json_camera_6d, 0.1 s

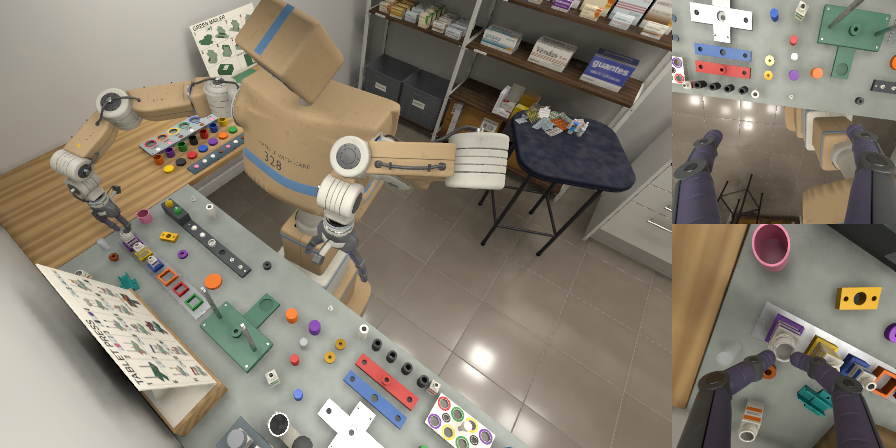R -747 18 1176, -4 60 80, 97 21 -12, 14, tips 0 -17 146, 0 14 145. L 0 92 790, -4 60 80, -87 -41 27, 126, tips 0 75 146, 0 -74 147. Base. Camera 1081, 4 -60 -80
{"right": {"position": [-0.747, 0.018, 1.176], "rotation": [0.239, -0.770, 0.591, 0.970, 0.213, -0.116], "gripper": 0.014, "thumb": [0.000, -0.017, 0.146], "index": [0.000, 0.014, 0.145]}, "left": {"position": [0.000, 0.092, 0.790], "rotation": [-0.484, 0.689, -0.540, -0.874, -0.406, 0.266], "gripper": 0.126, "thumb": [0.000, 0.075, 0.146], "index": [0.000, -0.074, 0.147]}, "base": [0.000, 0.000, 0.000]}

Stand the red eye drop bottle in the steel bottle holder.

{"right": {"position": [-0.747, 0.016, 1.174], "rotation": [0.240, -0.771, 0.590, 0.970, 0.212, -0.117], "gripper": 0.032, "thumb": [0.000, -0.025, 0.146], "index": [0.000, 0.024, 0.147]}, "left": {"position": [0.000, 0.092, 0.790], "rotation": [-0.484, 0.689, -0.540, -0.874, -0.406, 0.266], "gripper": 0.126, "thumb": [0.000, 0.075, 0.146], "index": [0.000, -0.074, 0.147]}, "base": [0.000, 0.000, 0.000]}
